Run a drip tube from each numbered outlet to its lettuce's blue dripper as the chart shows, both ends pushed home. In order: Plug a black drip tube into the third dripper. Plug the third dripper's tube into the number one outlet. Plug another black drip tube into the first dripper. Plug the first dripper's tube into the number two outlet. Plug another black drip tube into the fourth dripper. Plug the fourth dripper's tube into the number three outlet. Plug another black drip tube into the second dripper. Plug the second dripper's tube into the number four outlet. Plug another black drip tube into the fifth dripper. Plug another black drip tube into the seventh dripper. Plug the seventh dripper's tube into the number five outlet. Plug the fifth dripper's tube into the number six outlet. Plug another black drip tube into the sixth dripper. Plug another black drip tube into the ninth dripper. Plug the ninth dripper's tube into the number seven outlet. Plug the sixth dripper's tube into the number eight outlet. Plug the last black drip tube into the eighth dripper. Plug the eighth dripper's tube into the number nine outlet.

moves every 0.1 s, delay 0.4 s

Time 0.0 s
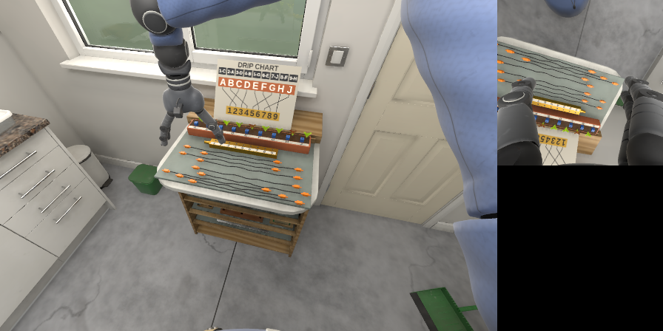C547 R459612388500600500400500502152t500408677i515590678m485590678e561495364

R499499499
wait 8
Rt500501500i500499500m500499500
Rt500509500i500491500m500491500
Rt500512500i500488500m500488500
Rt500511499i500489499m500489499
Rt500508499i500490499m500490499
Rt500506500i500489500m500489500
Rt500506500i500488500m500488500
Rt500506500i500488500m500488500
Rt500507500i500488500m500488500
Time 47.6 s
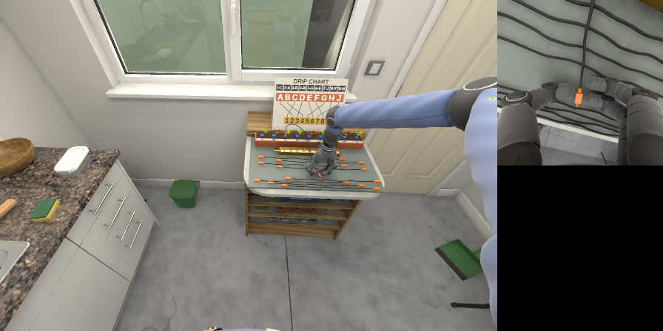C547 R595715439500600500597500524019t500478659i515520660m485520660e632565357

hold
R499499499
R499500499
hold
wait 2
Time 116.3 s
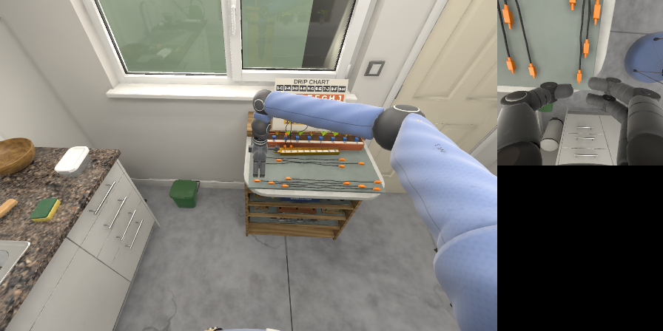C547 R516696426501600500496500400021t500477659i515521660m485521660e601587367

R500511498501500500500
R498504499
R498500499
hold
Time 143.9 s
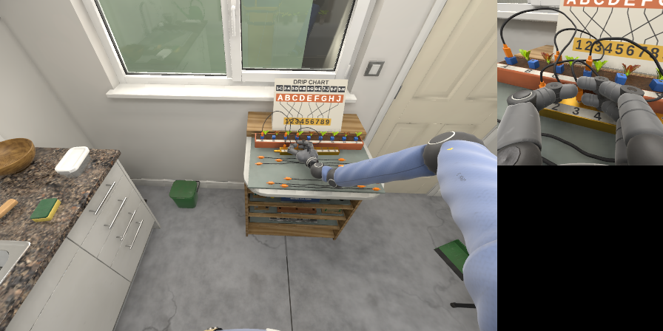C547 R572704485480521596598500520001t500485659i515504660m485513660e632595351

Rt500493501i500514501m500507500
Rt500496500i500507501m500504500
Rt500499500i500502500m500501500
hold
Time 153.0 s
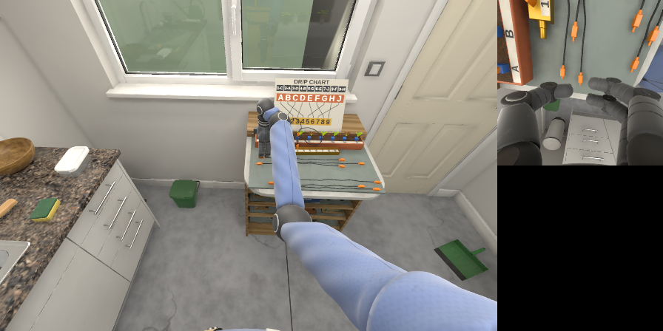C547 R520692457500600501505501400022t500477659i515521660m485521660e537653333

hold
R499509499
R500521500500499500500
R501533500
R501539500500498500500
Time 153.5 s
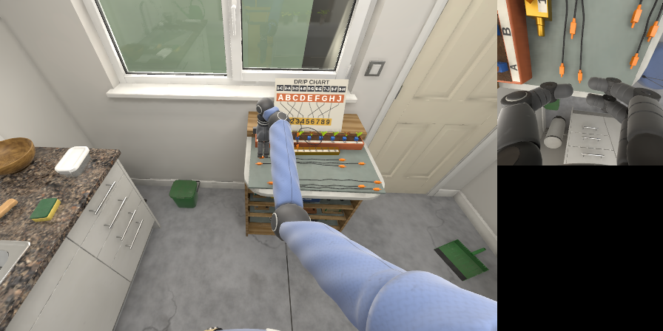C547 R520692457500600501504501400022t500477659i515521660m485521660e535652333

R501537500
R501529499
R499518495501498500500
R500510491501497500500
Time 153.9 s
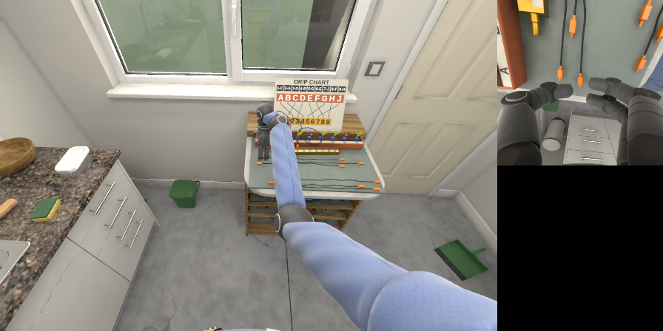C547 R520700458500600500504500400022t500477659i515521660m485521660e539653333

R500505490500496500500
R500502491500495500500
hold
R499500498
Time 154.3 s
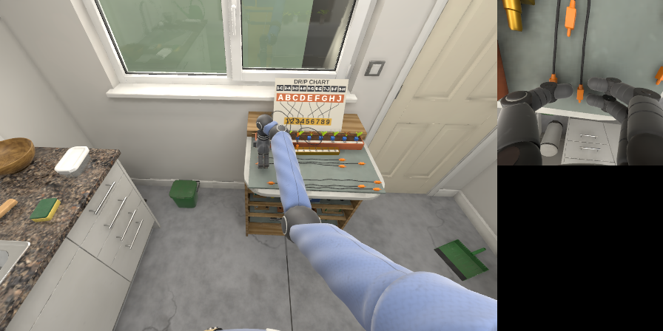C547 R521714457500600500507500400022t500477659i515521660m485521660e544655332

hold
hold
R499494498
R499491499
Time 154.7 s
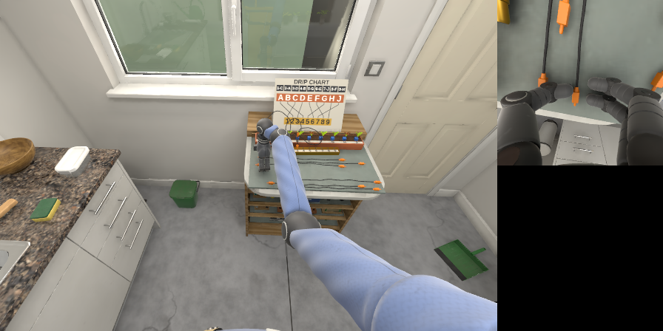C547 R521716454500600501513501401022t500477659i515521660m485521660e544658330

R499491501500501500500
R499493502
R498498502500501500500
R498503502500501500500
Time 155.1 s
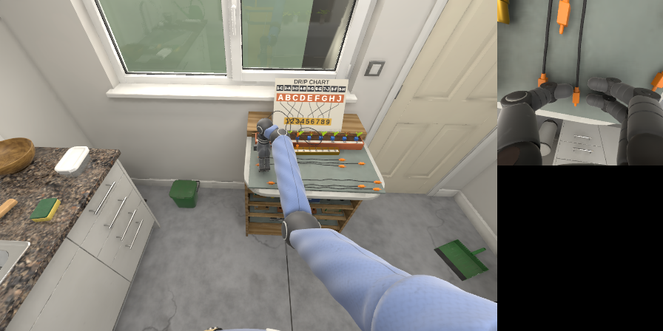C547 R521715454500600500513500401022t500477659i515521660m485521660e543658330

R499505501
R499504500500501500500
hold
hold
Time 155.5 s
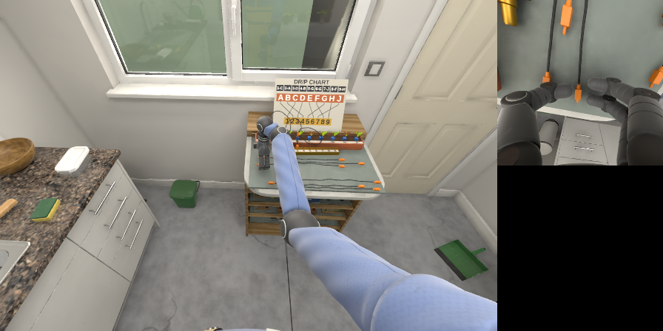C547 R521713455500600500511500401022t500477659i515521660m485521660e543657331

R499497499
R499493499
R499485499
R498477498
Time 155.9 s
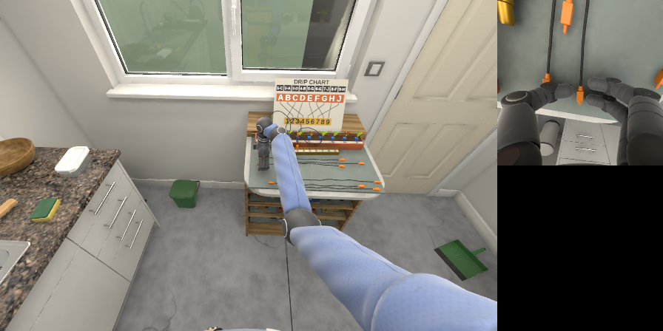C547 R520715456500600500510500401021t500478658i515521660m485521660e544656332

R497469498
R495464499
R495464499499499499500
R495468498
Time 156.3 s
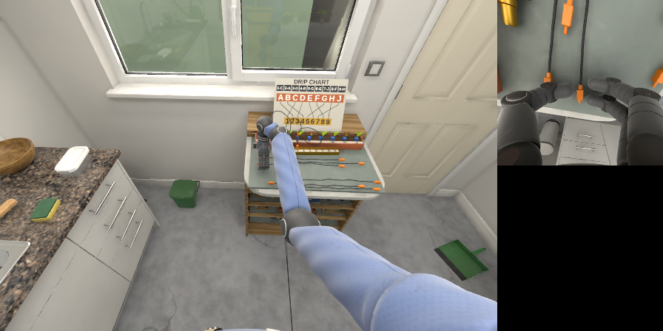C547 R520713455500600500510500401021t500477658i515521660m485521660e543656331

R495476499
R496485499
R498492499
hold
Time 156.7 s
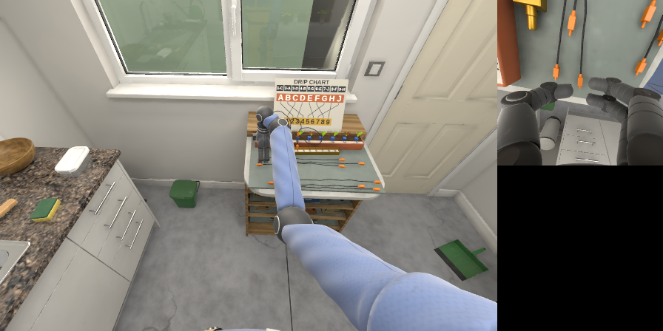C547 R519699455500600500510500401021t500477658i515521660m485521660e536654332

hold
hold
R500508498
R501519498
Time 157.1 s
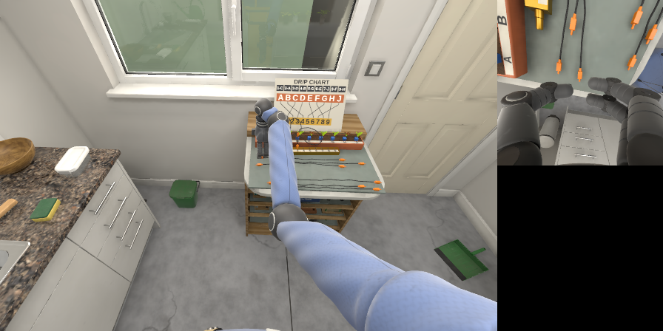C547 R518692455500600500511500401021t500477658i515521660m485521660e533652333

R503532497
R505539497501500500500
R504539497
R502532498
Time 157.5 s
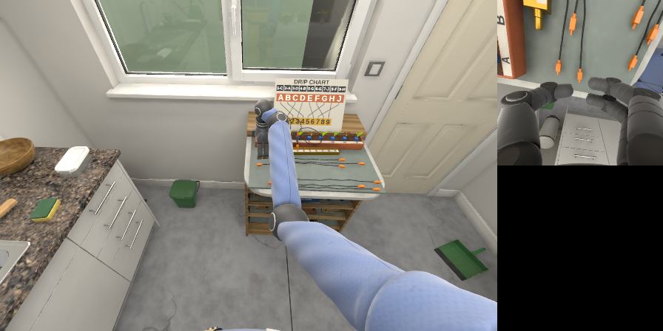C547 R519695455500600499511499401021t500477658i515521660m485521660e534652333

R500521499
R499511499
Re504501500
hold
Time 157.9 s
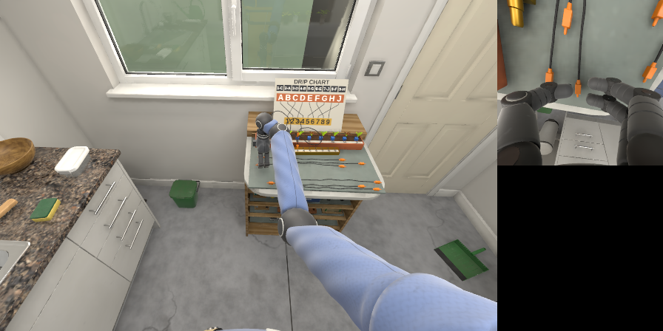C547 R520711454501600500511500401021t500477658i515521660m485521660e541656331

hold
R499499499
hold
hold
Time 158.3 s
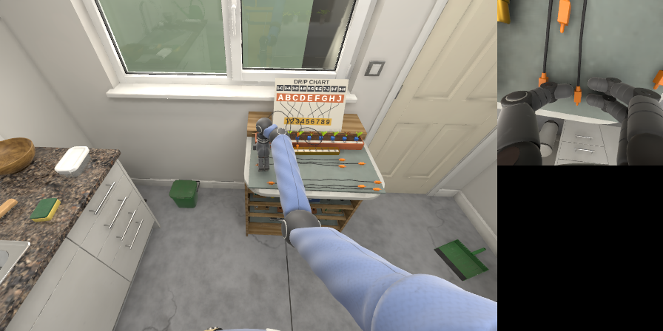C547 R520716454500600500511500401021t500477658i515521660m485521660e544657331

R499499499t500505500i500495500m500496500
R499500499
R499500499i500495500m500496500
Rt500503500i500495500m500496500
Rt500503500i500495500m500496500
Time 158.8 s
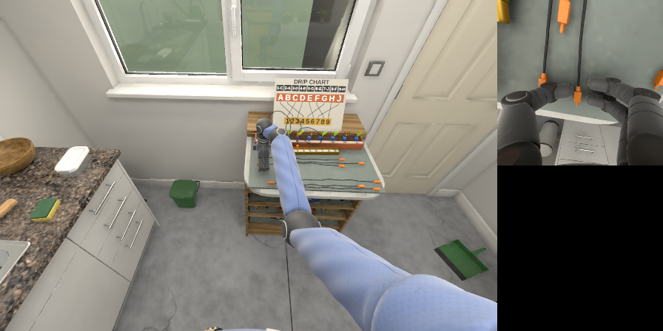C547 R520716455500600500511500401021t500477658i515521660m485521660e544657330

Rt500503500i500495500m500496500
Rt500498500i500495500m500501500
Ri500495500m500501500
R499496499i500495500
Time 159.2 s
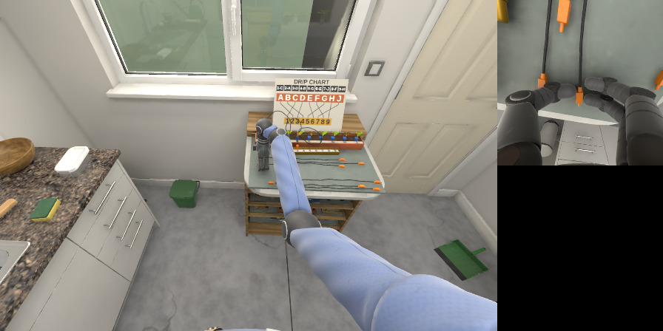C547 R520716455500600500511500401011t500482659i515516660m485517660e544657330

R499493499i500495500
R499488499i500495500
R500484498t500503499i500499499m500499499
R500484498t500507497i500497497m500496498
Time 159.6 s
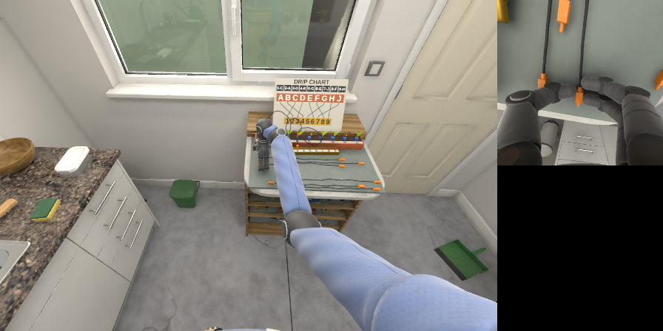C547 R520716455500600500511500401008t500482659i515510660m485516660e544657330

R499486499t500507497m500495498
Rt500505498i500497498
R499496499
R499498499
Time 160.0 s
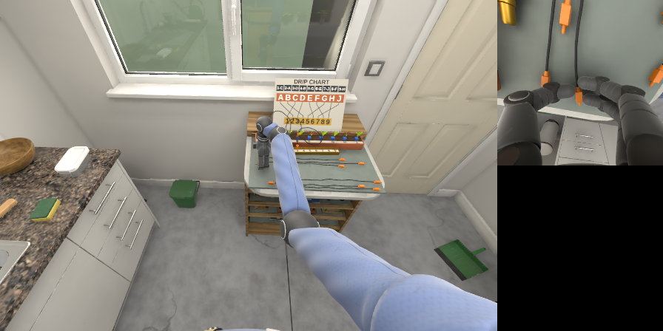C547 R520712454500600500511500401007t500481659i515505660m485516660e542657330

Rt500505498
hold
Ri500496498m500495498
hold
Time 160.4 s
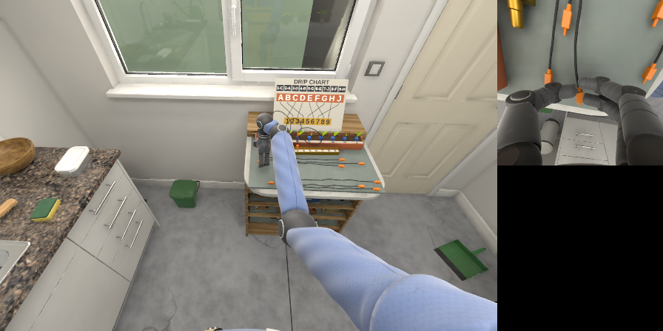C547 R521709454500600500511500401004t500484658i515506659m485515660e541657330

Rt500506497
R495497496501499499500m500494498
R489496492503497498500
R480495485506495495500i500495498
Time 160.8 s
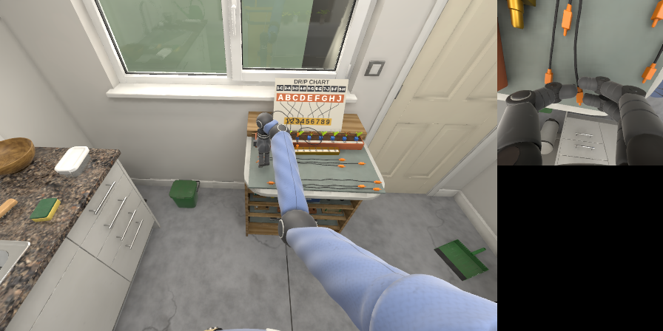C547 R521709454500600500511500401004t500484658i515506660m485515660e541657331

R472493477509493492500t500507497
R463491471511491489500i500495497m500493497
R457490467512490488500t500508496i500494497m500492497
R455490466513489487500t500509495i500493496m500491496
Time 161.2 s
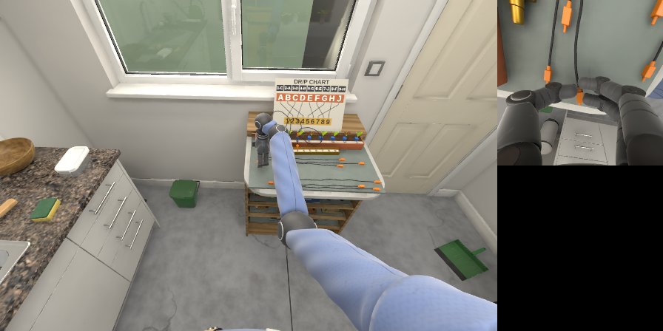C547 R518708453502600502513502401004t500484658i515506660m485515660e540658329

R455491466513489487500t500510495
R457491469513488487500t500510494i500493496
R460490473513488487500m500491496
R470489486513488487500
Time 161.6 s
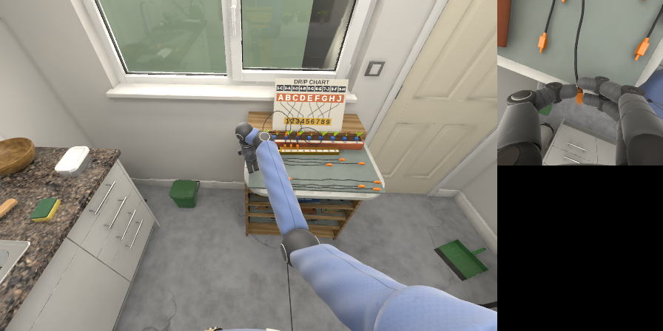C547 R504705442515597519526515405002t500485659i515505660m485515660e544667318

R483488501513488487500
R499488518512489488500
R509488530511490489500
R516488536511491490500
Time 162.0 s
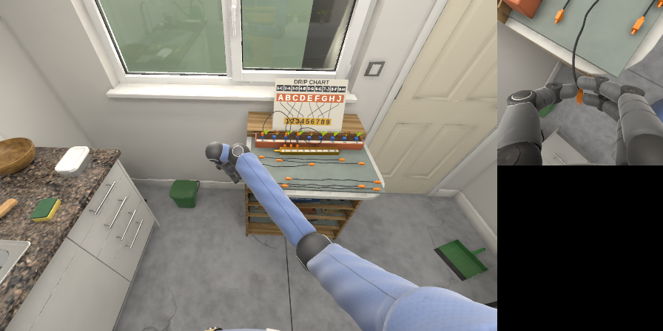C547 R486701430528586543547527416002t500485659i515504660m485514660e557669319

R519488536510491491500
R520488534510491491500e532441541
R523489531510491490500e532439536
R528491528510490490500e531437532
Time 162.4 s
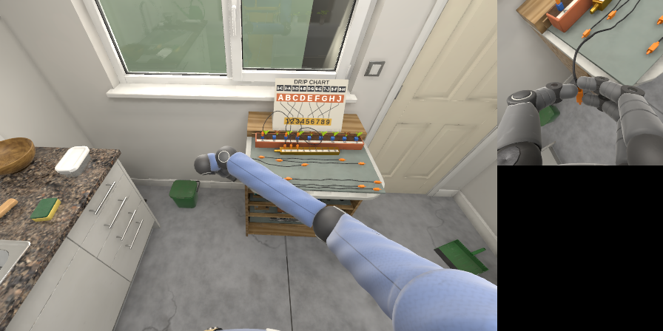C547 R484697436534569564565531431002t500485659i515504660m485514660e570653336

R533491526510490490500e527435529
R536492523511490490500e523437524
R537494519511491490500e515438522
R538495517510491490500e503439520
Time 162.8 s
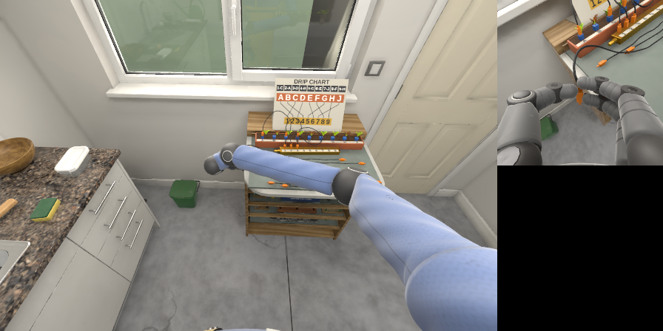C547 R492692450535552578578531445002t500485659i515504660m485514660e583628354

R538494518510491489500e492441519
R539496519510491489500e485447516
R541496521510491489500e478458513
R537496523509493491500e485477506
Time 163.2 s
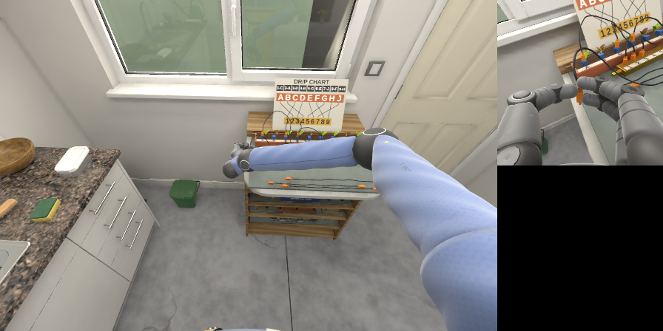C547 R508689461529533590589526462002t500485659i515504659m485514660e592600365

R525497519505496494500e501504500
R515498514503498496500e511518495
R511498512502498498500e512521495
R510499511502498498500e508520496
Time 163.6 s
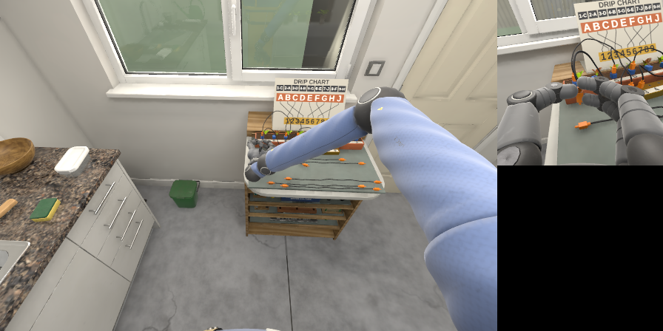C547 R525687471519513597596516479002t500485659i515504659m485514660e586575373

R509499514503498498500e505519495
R509500524e504522495
R510501535501499499500i500493496e504523494
R510501535t500510494i500493496m500492496
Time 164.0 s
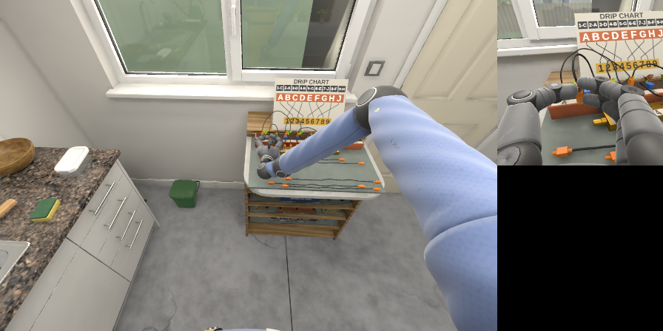C547 R533686479515507599598511484002t500485659i515504659m485514660e588577372

R508503528
R505501518
R502501509t500511494
R500500503
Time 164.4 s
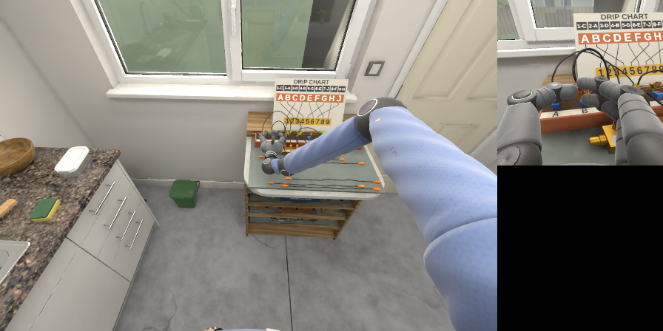C547 R537686490514504599599509486001t500485659i515504659m485513660e590584370

Rm500491496
Rt500509495i500495498m500493497
Rt500506496i500497499m500495498
hold
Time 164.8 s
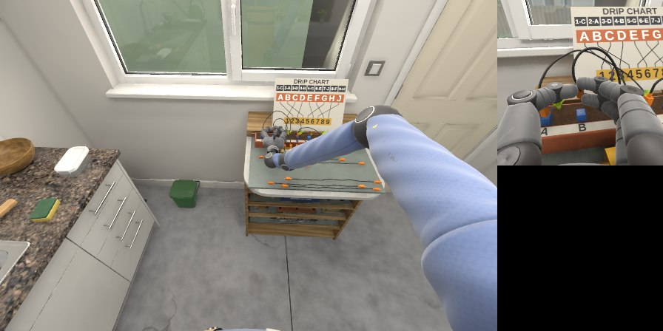C547 R540687499513504599599509486000t500485659i515503659m485513660e589589369

hold
hold
hold
hold
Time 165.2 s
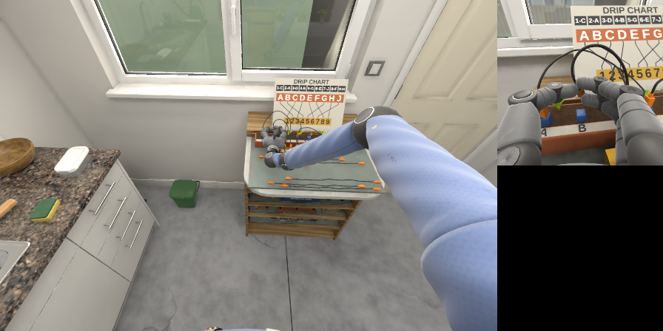C547 R540688499513504599599509486000t500485660i515503659m485513660e589589369

hold
hold
hold
hold
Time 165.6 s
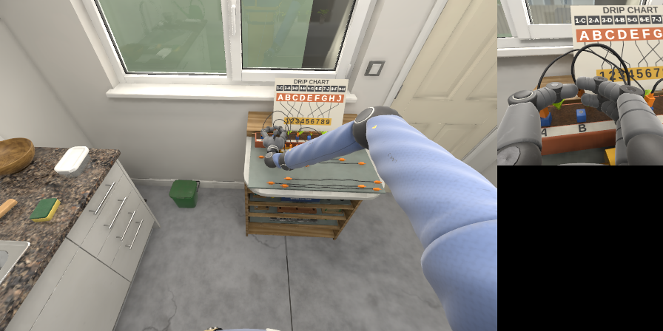C547 R540688499513504599599509486000t500485660i515503659m485513660e589589369

R499497496
R498497492
R497496484
R496496477
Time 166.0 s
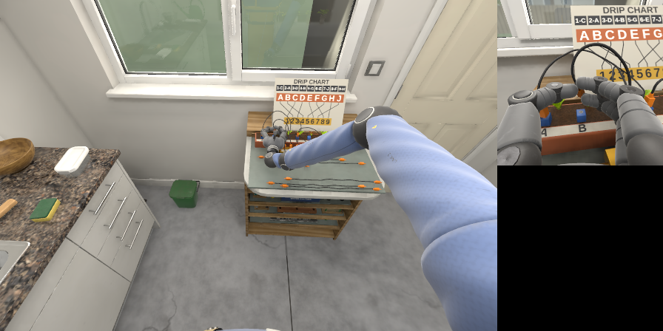C547 R540688499513504599599509486000t500485660i515503659m485513660e589589369

R492497469t500507496
R489498463500500500500t500508495i500496498m500494498
R486499460498498503500t500509494i500495497e506495500
R485502461495495506500t500510494i500494497m500493497e517500497
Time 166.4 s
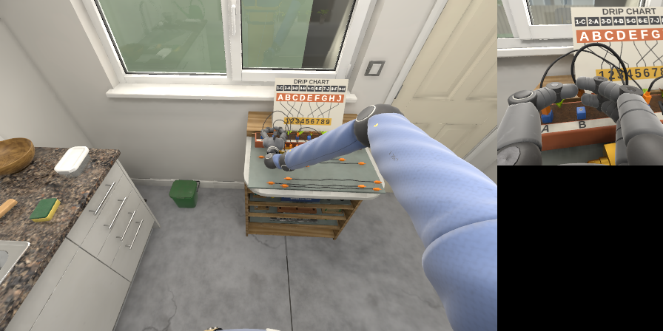C547 R540687496513504599599509486000t500485660i515503659m485513660e590587370

R486506464491492511500t500511493m500492497e534502491
R487508469486491516500t500512492i500493496m500491496e550500485
R489508474482493518500e560502479
R489506478479495518500e562508474
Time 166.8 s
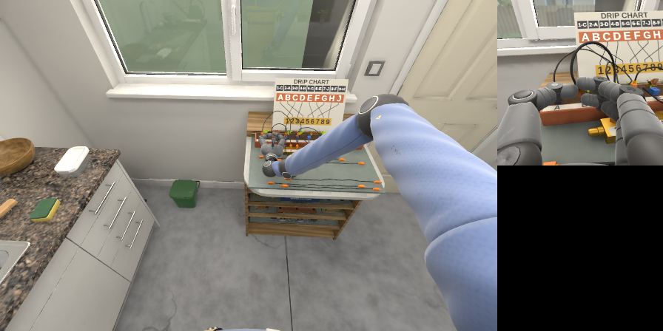C547 R536687481512506599599510488000t500485660i515502659m485512660e591581371

R489506481478498517500e555516472
R491505484477501516500e543520474
R491505486477504515500
R492504487478506513500
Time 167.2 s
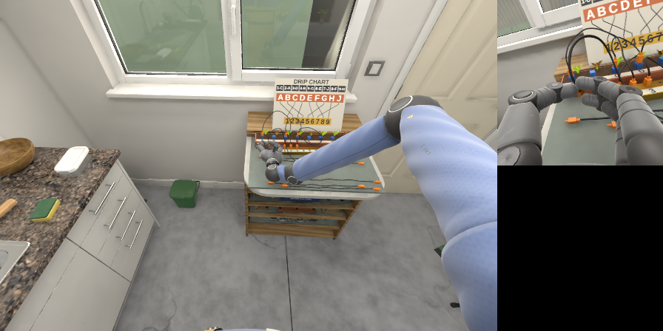C547 R530691468499526596595529493000t500485660i515502659m485512660e609580366

R493504487478508512500e502510496
R494504488477511511500e491507503
R493504488476514510500
R492506487475517509500
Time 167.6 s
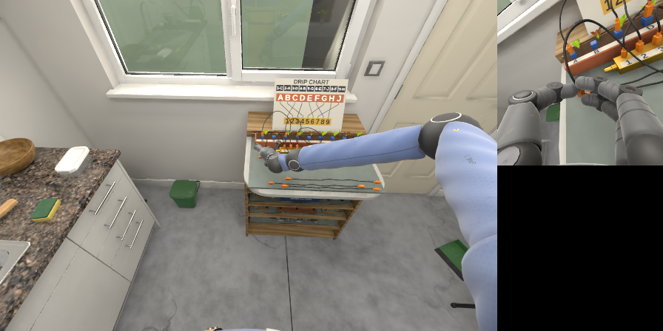C547 R526695461491554584586547479000t500485660i515502659m485512660e627587356

R492506488474519509500
R492506488474521507500
R492506488474522506500
R491506488475523504500
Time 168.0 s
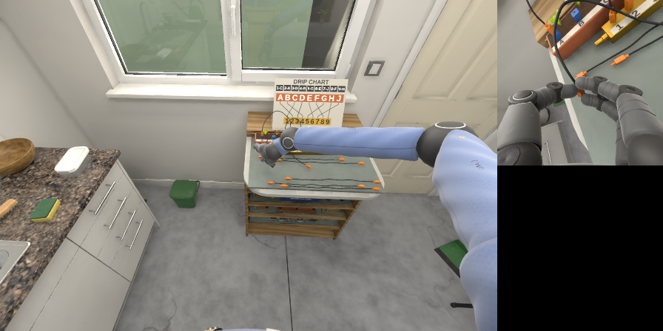C547 R523698455491576564572549451000t500485660i515502659m485512660e626592355

R491506488476523502500e448499519
R491509490479521501500e449492519
R494512493484517500500e456490516
R496514494489512499500e465492511
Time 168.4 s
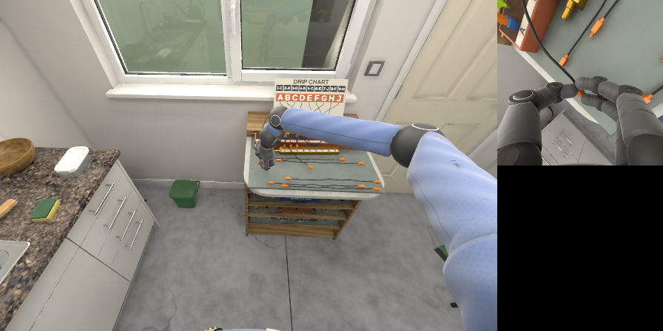C547 R520702449496594534547532418000t500485660i515502659m485512660e612596360

R498514497494506499500t500511493i500494497m500492497e475496507
R499511498498502499500t500510494i500495497m500493497
R500508498t500507496i500497499m500495499
R498503499500501500500m500495498
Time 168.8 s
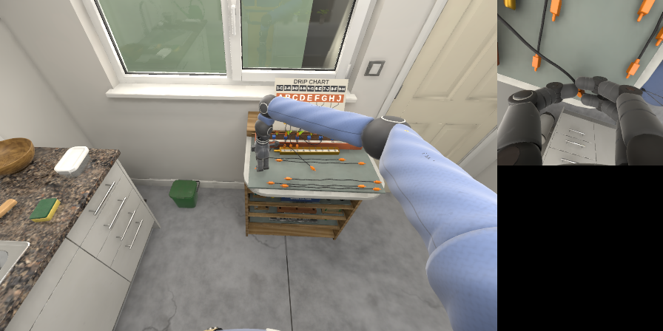C547 R518707444499600506518506402000t500485660i515502659m485512660e595594367

hold
hold
Rt500508495i500497498m500495498
Rt500509494i500496497m500494498
